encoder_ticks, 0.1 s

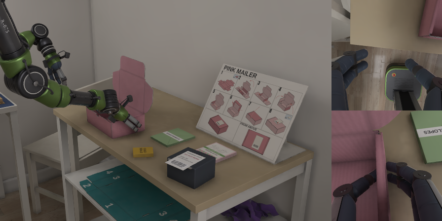R joints -5 11 61 58 -37 47, 661 -140 828, 69 -10 -72, -12 -99 2, 4, tips 0 -16 143, 12 6 145, -12 5 145. L joints 8 2 104 40 -99 82, 518 214 961, 25 3 -97, -6 -100 -5, 65, tips 0 41 145, 12 -40 146, -12 -41 147. Torso joints 756. Base. Camera -295 -1386 1481, 63 70 -35, 74 -67 0
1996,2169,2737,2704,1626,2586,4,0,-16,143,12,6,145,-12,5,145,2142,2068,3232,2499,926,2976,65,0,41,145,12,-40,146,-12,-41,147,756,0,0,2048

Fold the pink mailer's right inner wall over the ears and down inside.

1997,2170,2734,2704,1627,2584,0,0,-4,139,12,-7,139,-12,-7,139,2144,2068,3233,2497,922,2976,65,0,42,145,12,-41,146,-12,-42,146,756,0,0,2048
